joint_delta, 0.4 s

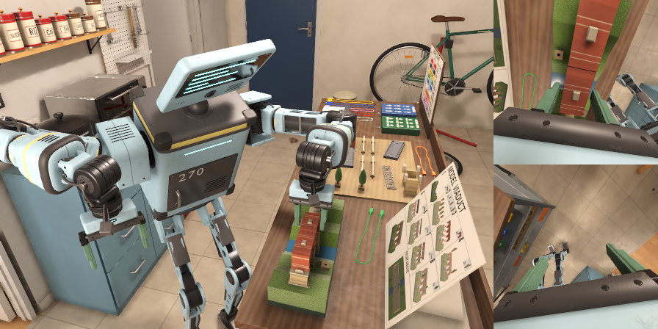R joints 8 122 26 116 119 -81 36, 411 -369 216, 0 0 -100, 0 -100 0, 110. L joints 123 27 -85 91 95 -97 12, 531 114 155, 0 0 -100, -79 -61 0, 58. Torso joints 405. Base. Camera 1127 -441 788, -75 45 -48, 54 84 -5

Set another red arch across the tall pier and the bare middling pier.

L526493520482522467495500 B500500500
